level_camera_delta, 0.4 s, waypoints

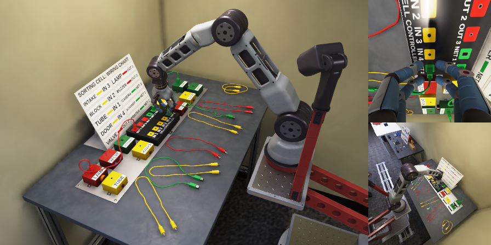R -103 842 1245, 10 98 19, -91 1 42, 23, tips 18 -19 147, 18 20 147, -18 20 147, -18 -20 146. Base. Camera 930, -1 60 80, 100 2 0

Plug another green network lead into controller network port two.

R500498500500500500491t500505500i500495500m500495500r500504500 B500500500
